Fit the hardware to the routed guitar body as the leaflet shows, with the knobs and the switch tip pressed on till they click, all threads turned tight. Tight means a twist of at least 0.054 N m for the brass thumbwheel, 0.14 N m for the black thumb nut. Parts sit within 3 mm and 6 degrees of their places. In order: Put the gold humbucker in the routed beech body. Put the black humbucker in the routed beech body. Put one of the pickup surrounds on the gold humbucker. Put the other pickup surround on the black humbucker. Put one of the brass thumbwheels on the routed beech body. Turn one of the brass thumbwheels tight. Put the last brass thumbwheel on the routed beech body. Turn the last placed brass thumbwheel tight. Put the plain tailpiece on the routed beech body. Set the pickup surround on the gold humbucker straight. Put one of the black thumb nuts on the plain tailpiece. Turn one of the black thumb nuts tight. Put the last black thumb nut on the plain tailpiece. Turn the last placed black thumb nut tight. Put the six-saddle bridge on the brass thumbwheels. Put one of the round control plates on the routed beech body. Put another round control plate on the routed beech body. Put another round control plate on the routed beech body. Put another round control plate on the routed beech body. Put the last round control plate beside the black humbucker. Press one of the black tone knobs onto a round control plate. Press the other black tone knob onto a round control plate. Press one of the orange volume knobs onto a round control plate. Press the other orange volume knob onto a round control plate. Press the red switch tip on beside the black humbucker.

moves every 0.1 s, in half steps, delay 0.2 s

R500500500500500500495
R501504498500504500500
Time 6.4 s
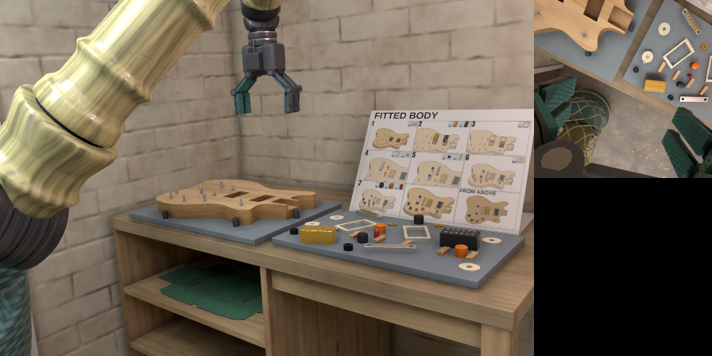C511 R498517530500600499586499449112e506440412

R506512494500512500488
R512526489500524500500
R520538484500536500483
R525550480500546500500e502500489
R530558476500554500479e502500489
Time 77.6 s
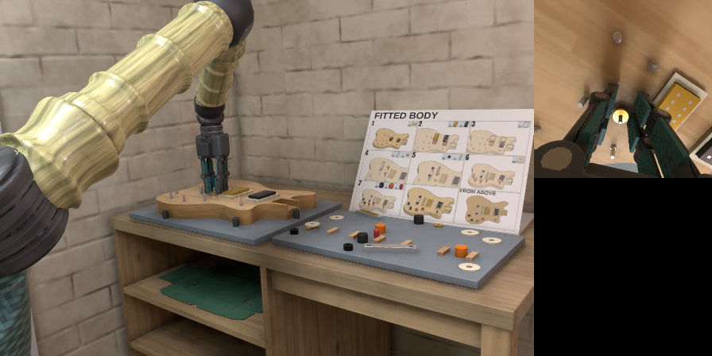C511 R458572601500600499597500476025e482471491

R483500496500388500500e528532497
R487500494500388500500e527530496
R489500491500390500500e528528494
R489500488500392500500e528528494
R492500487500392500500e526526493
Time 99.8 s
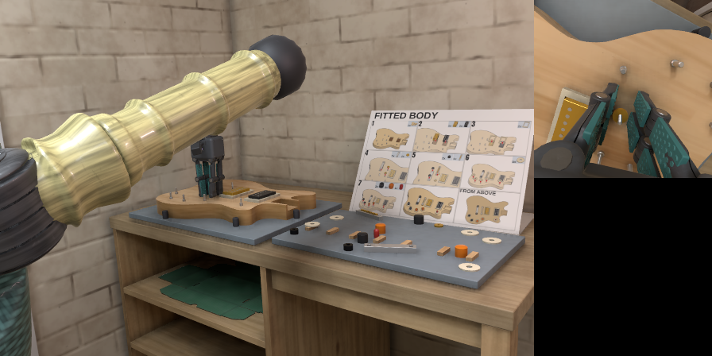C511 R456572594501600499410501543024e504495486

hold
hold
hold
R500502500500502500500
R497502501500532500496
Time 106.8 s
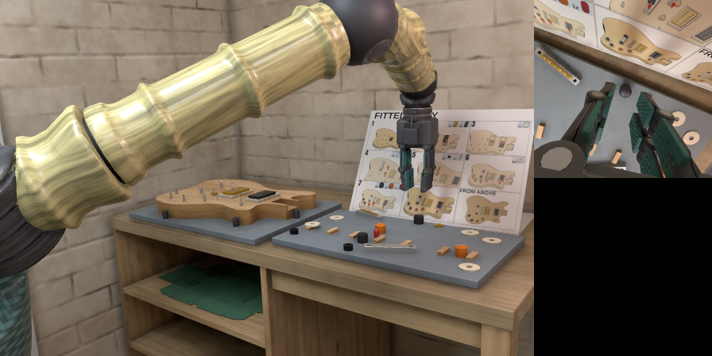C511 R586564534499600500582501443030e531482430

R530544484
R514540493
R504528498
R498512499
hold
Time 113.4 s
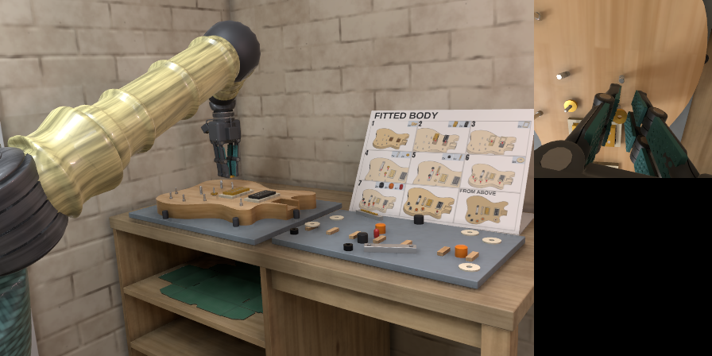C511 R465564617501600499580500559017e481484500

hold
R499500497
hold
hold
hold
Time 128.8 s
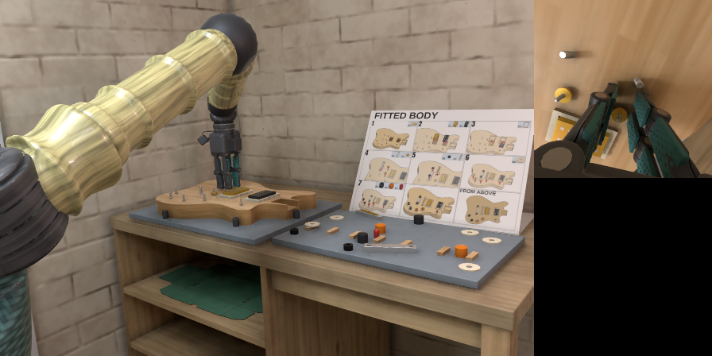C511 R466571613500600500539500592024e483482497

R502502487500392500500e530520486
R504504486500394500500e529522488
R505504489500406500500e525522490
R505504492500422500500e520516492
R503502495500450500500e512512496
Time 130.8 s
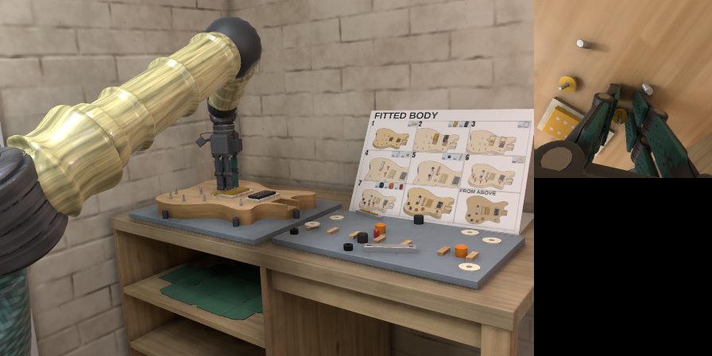C511 R466572613500600499556500583019e481482499

R512500508500612500500e471480507
R514500504501610498500e474480507
R513500502501610498500e474480507
R514500500500610500500e471478505
R514500497500610500500e469476504
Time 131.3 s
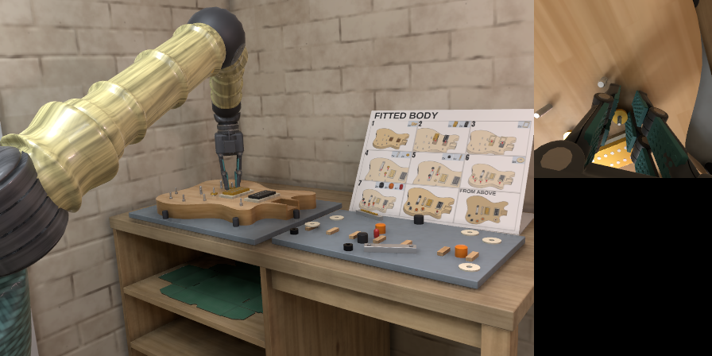C511 R470572615500600500600500491019e474476501

R512500493499610497500e469474504
R510500492499600497500
R507500493500582500500
R503500495500556500500
R503500499498524499500
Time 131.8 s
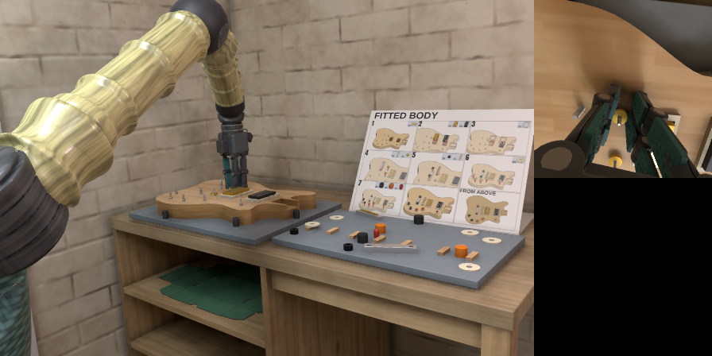C511 R473573613500600500550500413019e466470501

hold
R502500501500500500500
hold
R502500501501500498510
R501500503501498498505
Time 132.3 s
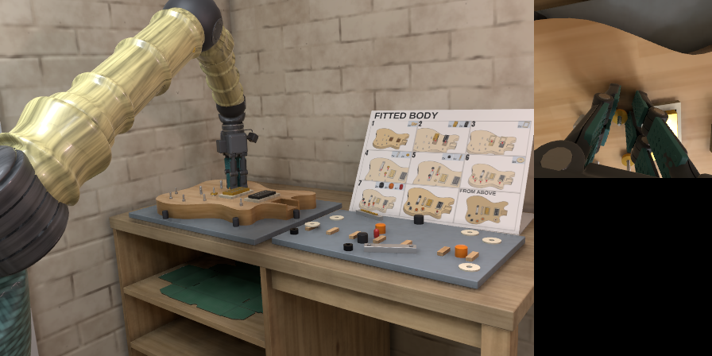C511 R473573613500600500539500408019e465469501

R499500502
hold
R497500501500474500500
R494498506500430500500
R492498509500400500500e535526497
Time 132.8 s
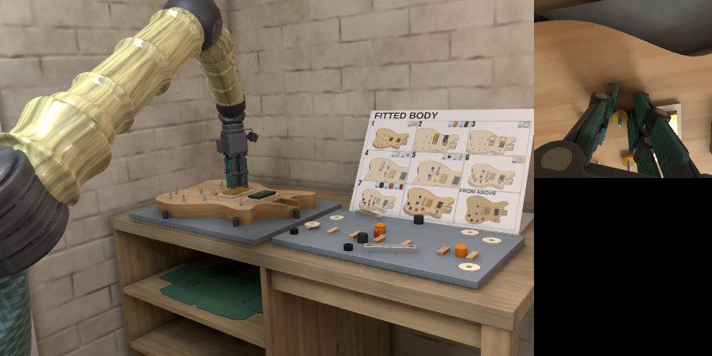C511 R473572613501600500547500412024e465470501

R489496510500390500500e535528497
R488496507500388500500e529524495
R485496505501388498500e528522497
R486500500501390498500
R486502496500390500500
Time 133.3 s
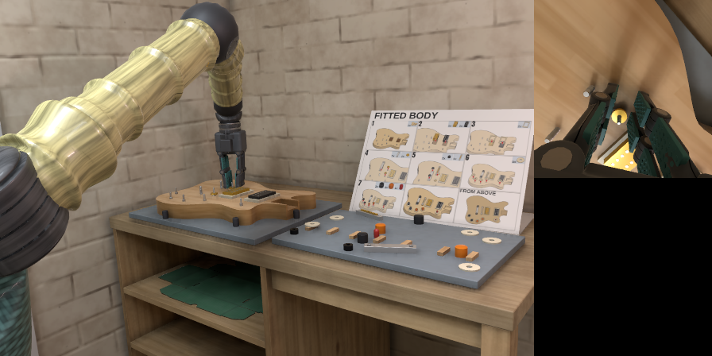C511 R470571615501600500600499494024e474476501

R487500494500390500500
R487500491500390500500e530520491
R489500491500390500500e533522490
R493500488500388500500e531520489
R496500488500390500500e529518488
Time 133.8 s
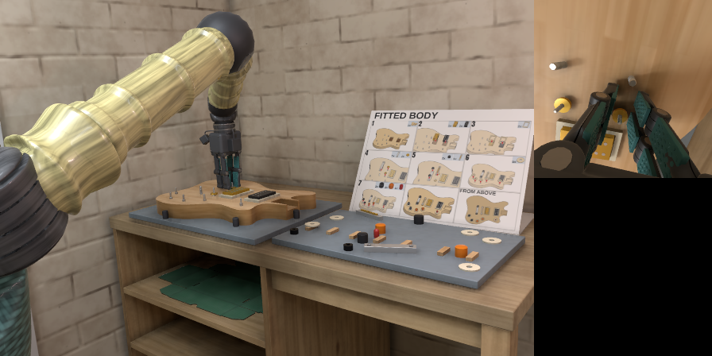C511 R466572613500600500555500584024e481481498

R497500486500394500500e530520486
R500502486501394498500e531520489
R504504486501394498500e531522489
R505504489500400500500e525522490
R507504493498416499500e520520492
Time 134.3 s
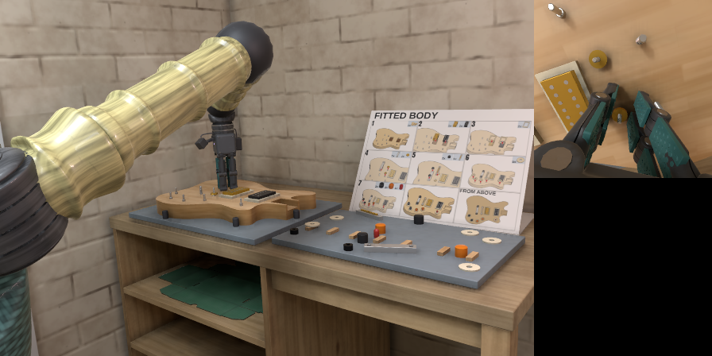C511 R466572610501600500456500590024e490486495

R506502494498440499500
R502500497500470500500
R498500499500492500492
R500500500
hold
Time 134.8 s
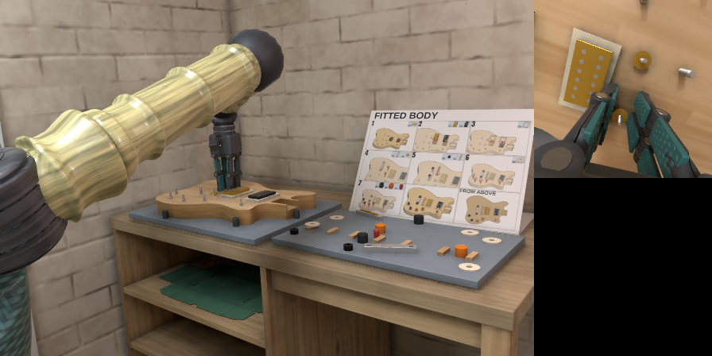C511 R467572609501600500421501561020e493489494

hold
R499500502500518500500
R496500507502558501496
R493500510500592500500e480486508
R494500513500604500500
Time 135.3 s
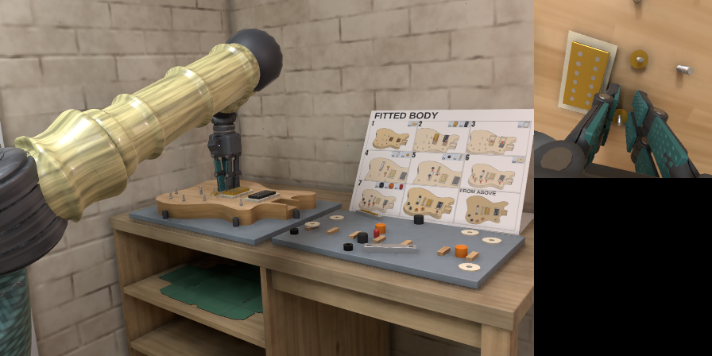C511 R467572609501600500434500575019e491488494

R496500514500606500500
R498500513502608501500e472478510
R500500514500610500500e472482510
R503500514500610500500e472486513
R506500513501610498500e472482510
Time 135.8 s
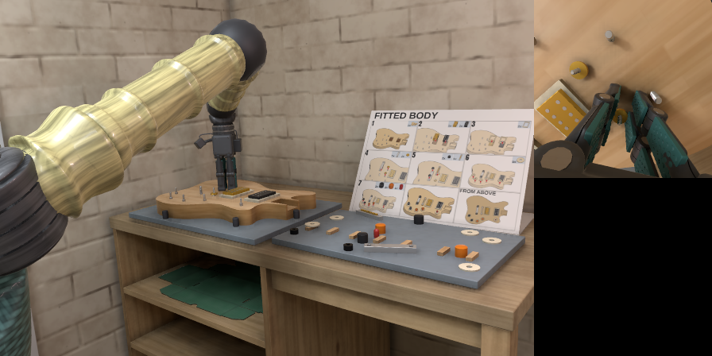C511 R466573612500600499530501595018e484483498

R510500511501610498500e470480509
R511500509500610500500e471480507
R512500508501610498500e471480507
R514500504501612498500e472478506
R513500502501612498500e471476505
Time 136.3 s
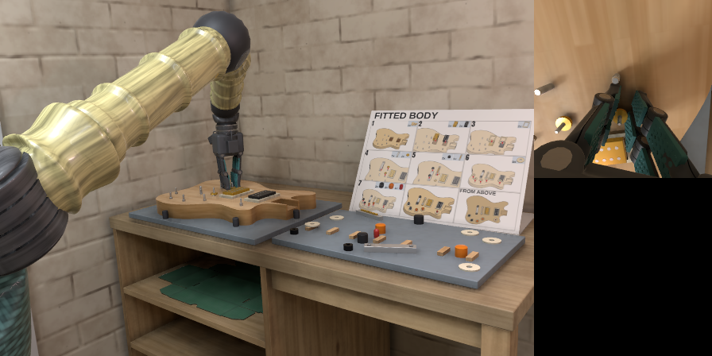C511 R469573615500600499598500521018e476479500

R513500499501610498500e469474504
R512500496500610500500e469474504
R511500495500606500500e470474502
R509500494501590498500e473476501
R506500494501568498500
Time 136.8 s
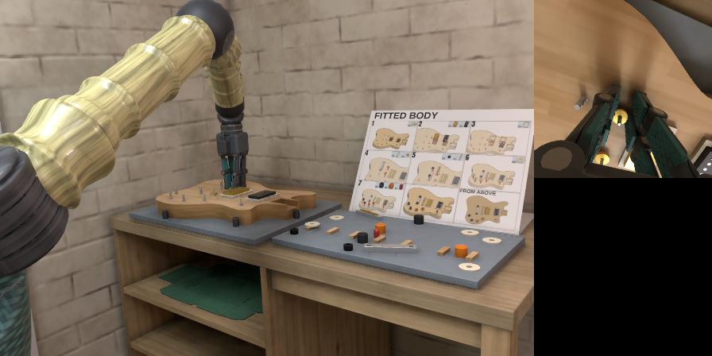C511 R472573614499600500567500425018e469472501

R504500498500536500500
hold
hold
R502498501501500498510
R502498501501500498506
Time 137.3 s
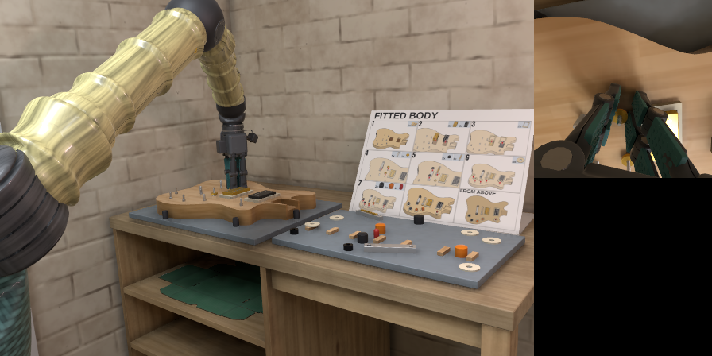C511 R473573613500600500540500408018e466470501

R500500500
hold
R499502502500488500500
R494500506498448499500
R492498509498408499500
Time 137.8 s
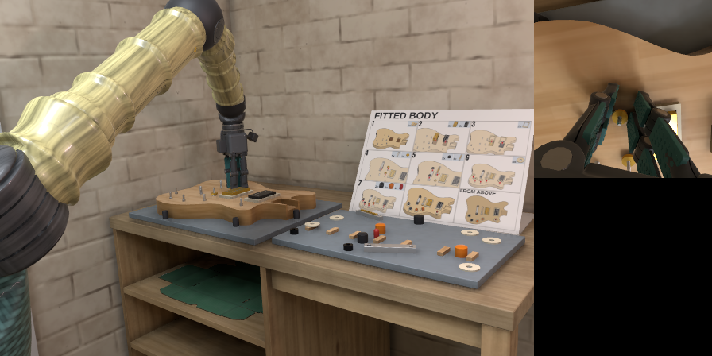C511 R473572613500600501543500410024e466470501

R492496509500392500500e534526496
R488496507500390500500e537528495
R486498503500388500500
R486498503500388500500
R484500499500390500500
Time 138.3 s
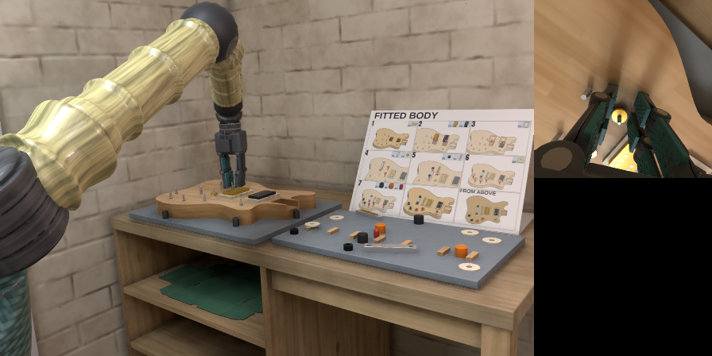C511 R470572615500600500599500485024e473476501

R486498496501390498500e530518491
R487500491500388500500e534520489
R489500491500390500500e531520489
R492500490500390500500e529518488
R494502487500390500500e529518488
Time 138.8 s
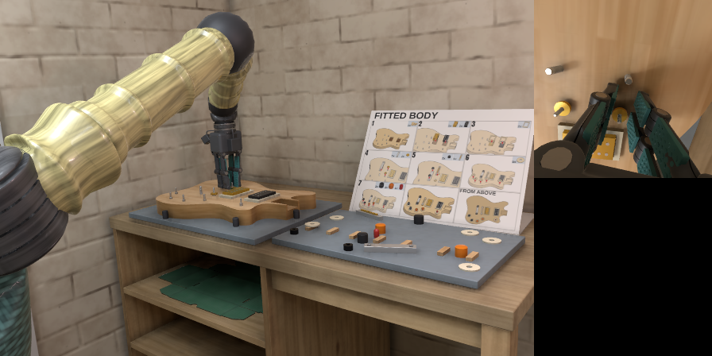C511 R467571614501600500562500579024e481481499

R497500486500392500500e530518486
R497502486500394500500e529520488
R503502488500394500500e529520488
R505504489500396500500e527522489
R507504490500410500500e524520489
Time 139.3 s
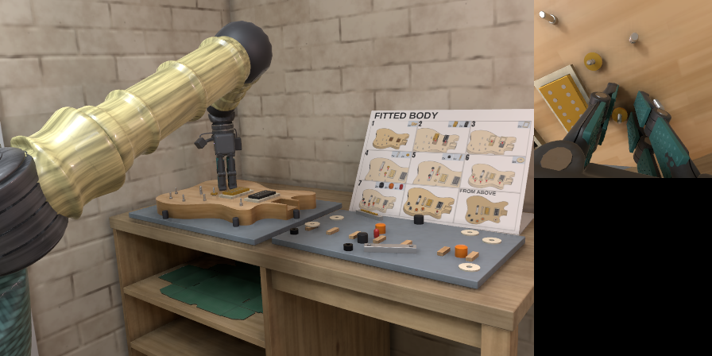C511 R466572610500600500464500593024e489486495

R505504492500428500500e519516493
R503502495500458500500e510510499
R501500498500486500492
R500500500
hold
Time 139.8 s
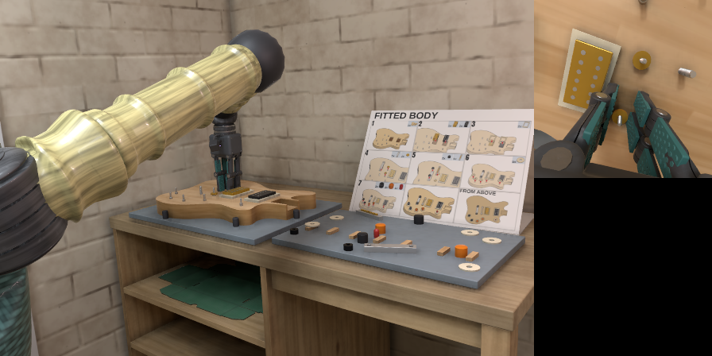C511 R467573609500600500421500561020e493490494

hold
R500500500500504500496
R495500504500540500500e474468507
R493500507500584500500
R492500512498604499500
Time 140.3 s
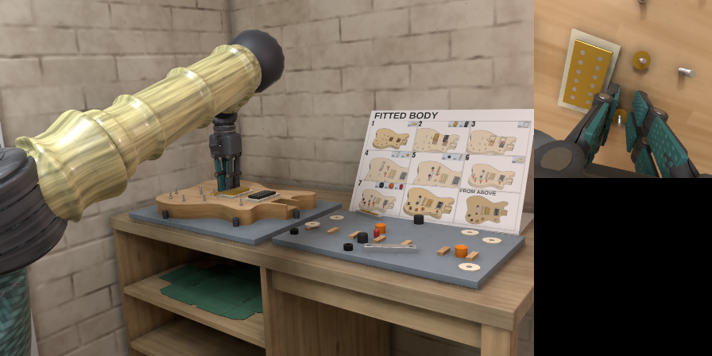C511 R467573609500600500429500570019e491487494

R496500514498606499500
R498500513500608500500e467480514
R500500514501610498500e471484512
R503500514501612498500e468482512
R506500513500612500500e466482511
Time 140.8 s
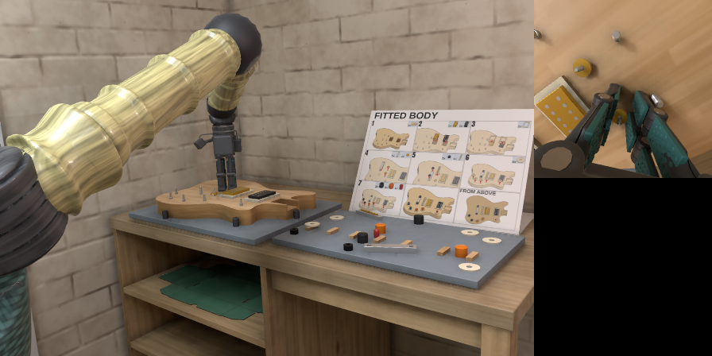C511 R466573612500600499523501597019e481480498

R510500511500612500500e466482511
R511500509501612498500e467482510
R513500506501612498500
R514500504500612500500
R513500502500610500500
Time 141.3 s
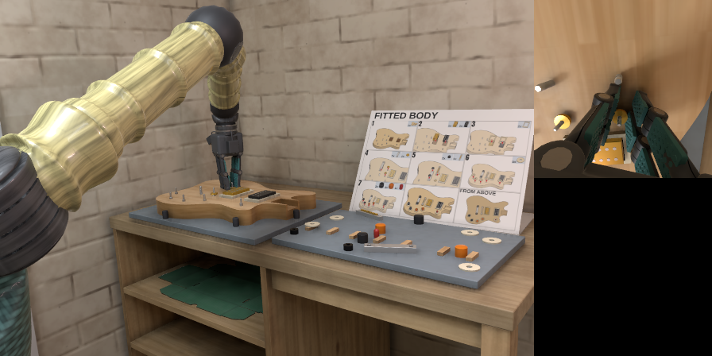C511 R468573615500600500597500526019e473476501

R513500499501610498500e468478505
R511498498499598497500e472480503
R509498497500580500500
R505498496500550500500
hold
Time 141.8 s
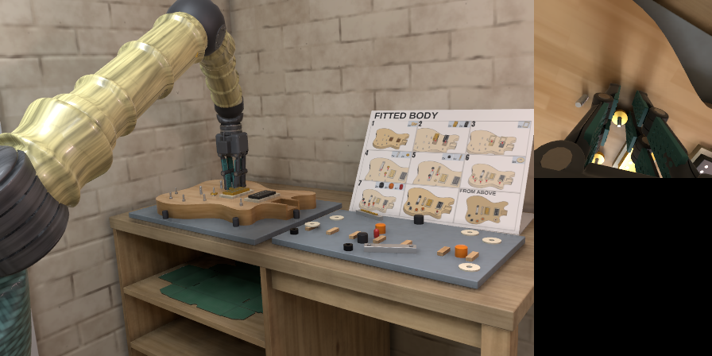C511 R472573614500600500578500437019e465471502

R498498499498504499500
hold
hold
R499498497500518500500
R501498496500544500500
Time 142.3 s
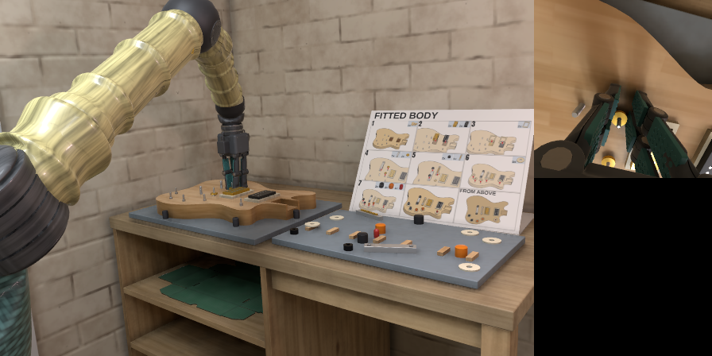C511 R472573614500600500570500429019e464470502

R502498494500552500500
R501498496500544500500
R499498497500528500500
R500498500500512500500
hold
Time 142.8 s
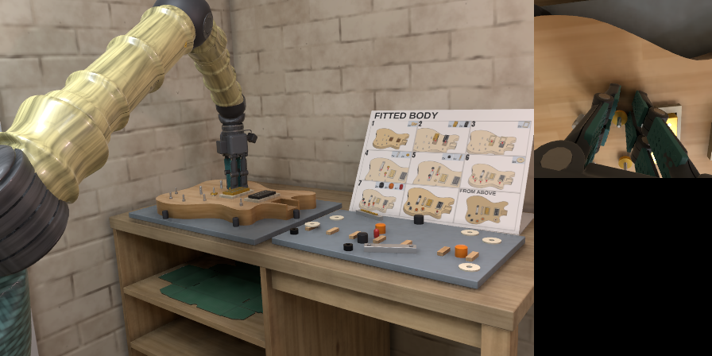C511 R473573613501600500541500409019e459467503

hold
R499498502500500500510
R499498502500500500506
hold
hold
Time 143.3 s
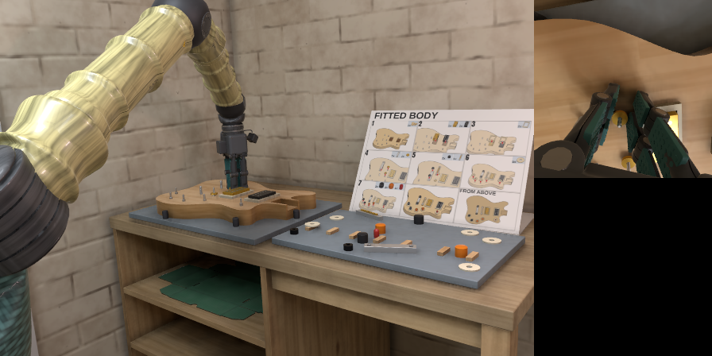C511 R473573613501600500540500408029e459467503

hold
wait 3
R501500498
R501502498
hold
hold
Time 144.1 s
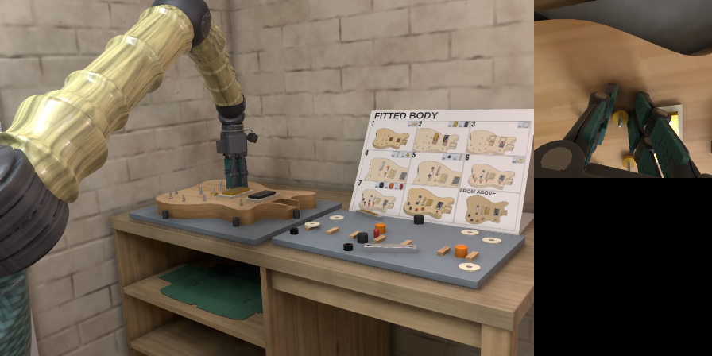C511 R473573613501600500540500408025e459467503

R501500498
hold
R501490498
R501476498
R507460490
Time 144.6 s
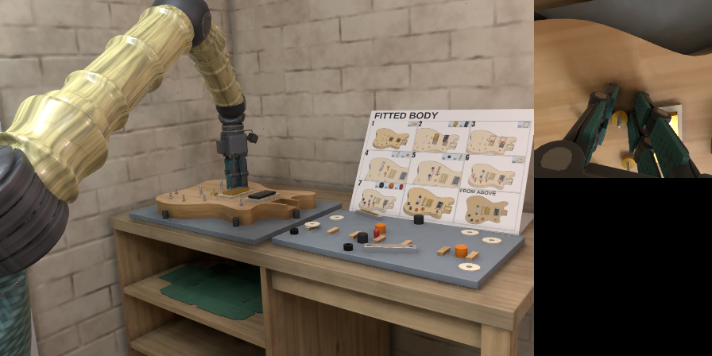C511 R473573613501600500540500408024e459467503

R514450475e513466470
R530458450500506500500
R548476426500514500500
R556492415500516500500
R555498412499516502503
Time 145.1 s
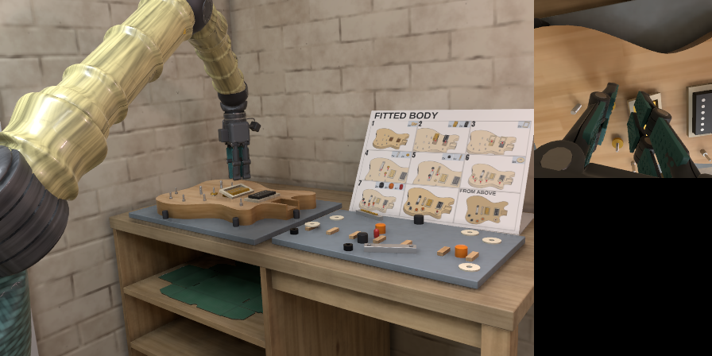C511 R478563605501600500537500407025e463456493

R557500413499514502500e538458439
R557500413500514500500e535462439
R557498413498514499500e529464440
R555498412497514501504
R555498412499514502500
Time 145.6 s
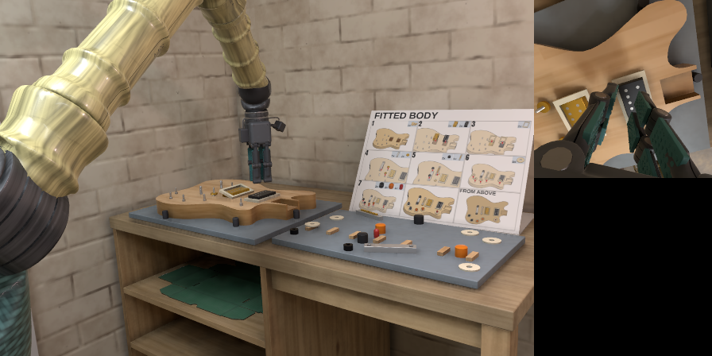C511 R494563581500600501523501403025e472444476

R555500412500514500503
R557498413498514499500
R556500415498514499500e524480442
R557500413498514499500e528482439
R558500411499514502500
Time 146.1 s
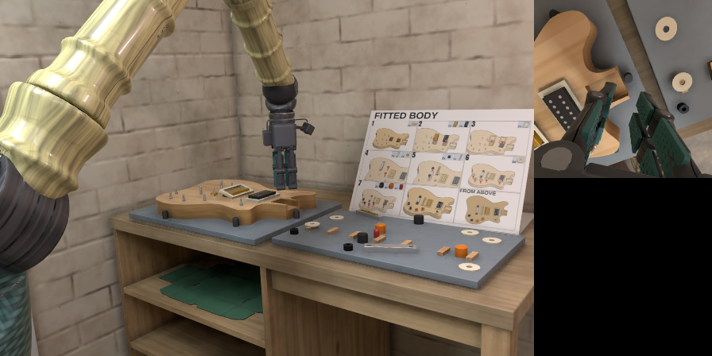C511 R510562557500600501510501400030e480437459

R555498412499514502500
R554500414498514499503
R554498414498514499500
R557498413498514499500e520490441
R558500411498514499500e521492439
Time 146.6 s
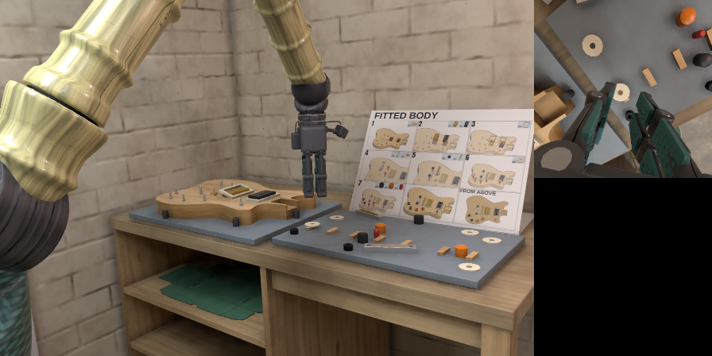C511 R526563532500600501496501400033e486432443

R557500413500514500500e517492444
R554500414498514499500e516494446
R554502414498516499500
R550512420498516499500
R545522431500514500500
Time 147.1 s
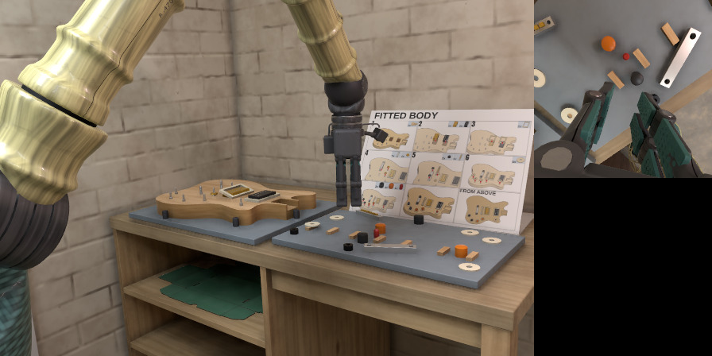C511 R543563506500600501481501402033e491430426

R534534448499510502500
R524544463
R513542480498500499500
R504534493e513512509
R498518499e508508505
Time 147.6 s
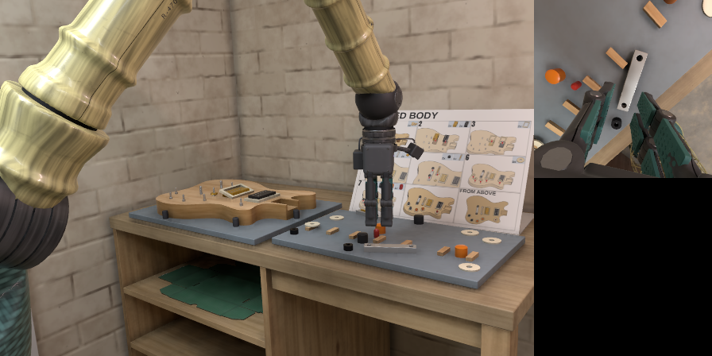C511 R552571493499600501474500404033e497434422

Re501502503
hold
hold
hold
hold
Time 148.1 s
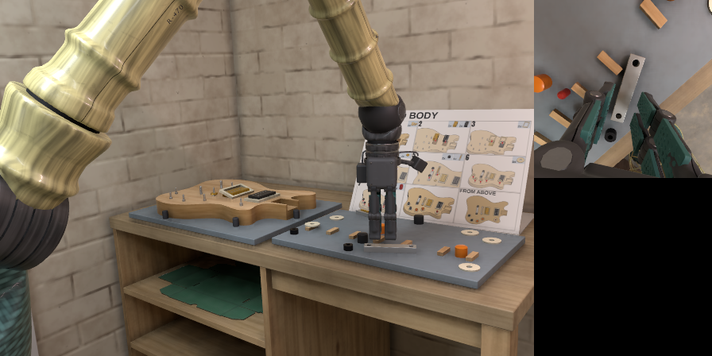C511 R552575492500600500474500403033e498435423

hold
R499500502
hold
R499498502
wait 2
R497510498
R497520498
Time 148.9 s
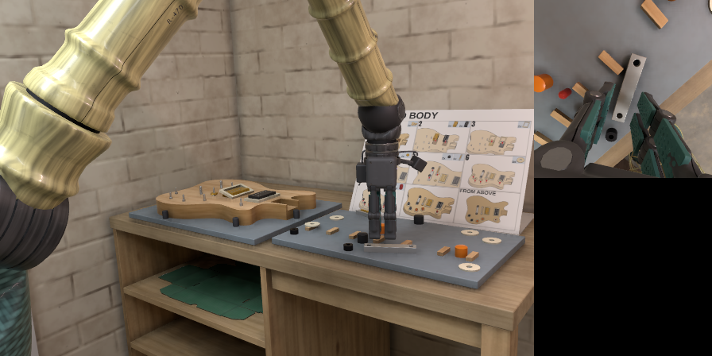C511 R552575493500600500474500403033e498435423

R497526498
R498526499
R498522499
R498518499
hold
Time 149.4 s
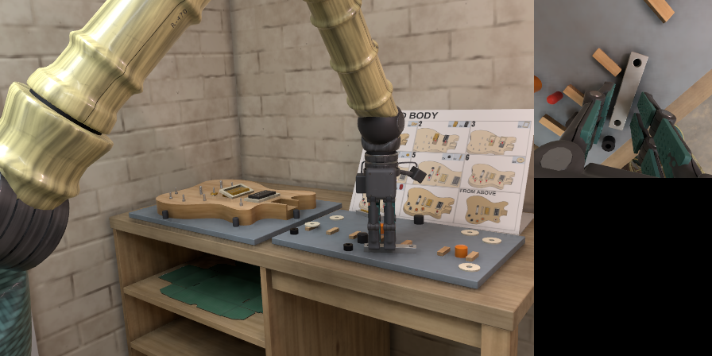C511 R552581492500600500474500403033e500437425

R499502502
R499498502
hold
R500498500501500498467
hold
hold
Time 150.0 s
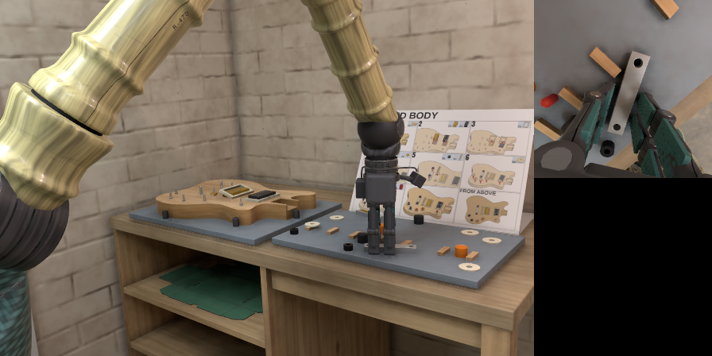C511 R552583492500600500474500403033e500438426

hold
hold
hold
R499484502e498496492
R497466501e491488485
R495444504e480476480
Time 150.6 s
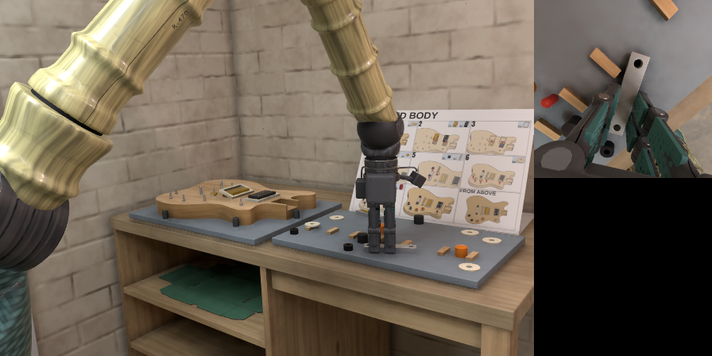C511 R552582492500600500474501403019e500437425

R488426511e473470480
R471426534497492501500e467472492
R451442556497482501500
R436468575500478500500
R432486582500478500500
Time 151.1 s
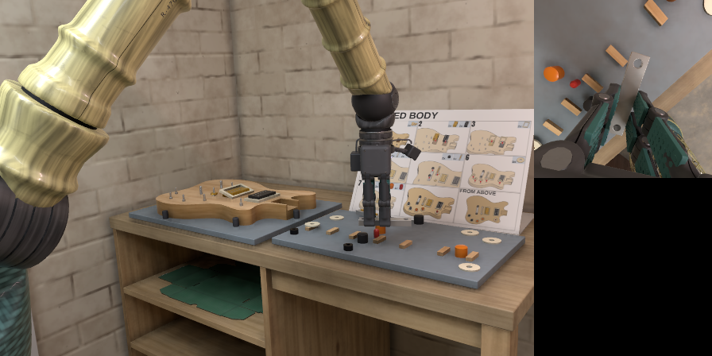C511 R547566497500600500478500402019e492430423

R429498583500478500500e486500546
R429500583502476501500
R429500583502476501500
R429500583502478501500
R428498584500478500500e483510551
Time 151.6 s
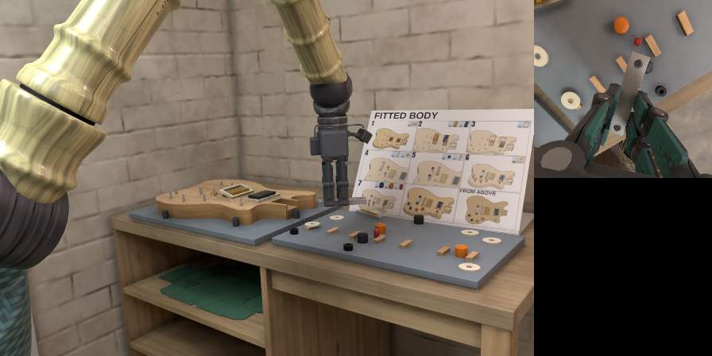C511 R526563521500600500502500400019e486430436

R429498583500478500500
R432500582502476501500
R431500584502476501500
R429498583502478501500e481516555
R429498583503478499500e480518552
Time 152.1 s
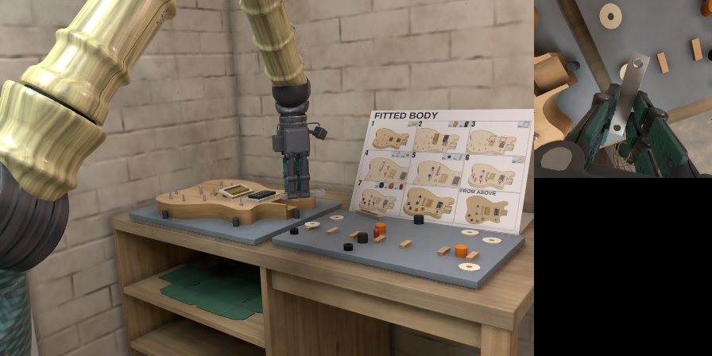C511 R509563542500600499522499402019e480433452

R430500581501478498500e479520553
R432500582500478500500e477522557
R431500584502478501500e476524558
R429500583502476501500e475526556
R430498581502476501500e474528557
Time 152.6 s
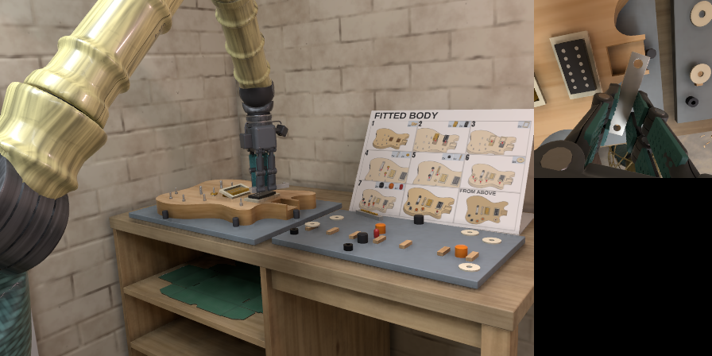C511 R489563565501600499542499409019e474439468

R432498582500478500500e473530556
R431498584501478498500e472534558
R429500583503478499500
R430500581502476501500
R433500580502476501500
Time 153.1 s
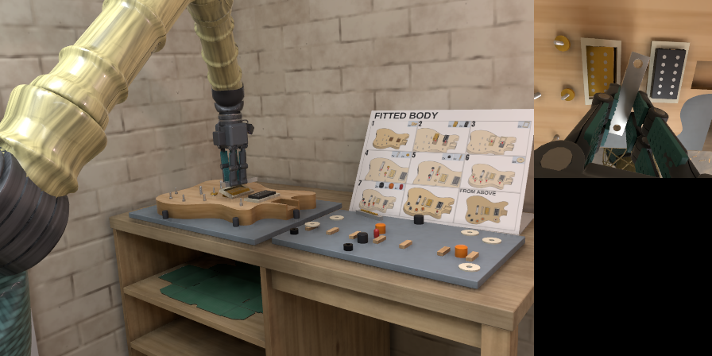C511 R470563588501600500561499421019e465448484

R438502572501478498500
R449504560501480498500
R464502541502488501500
R479504525
R491502511
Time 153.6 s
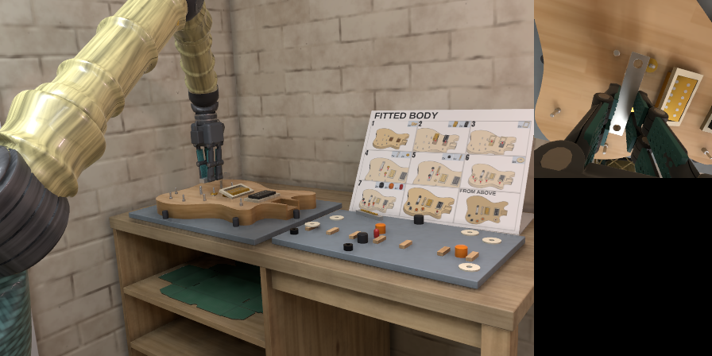C511 R453564607501600500576499435019e456458498

hold
R500498500
hold
hold
hold
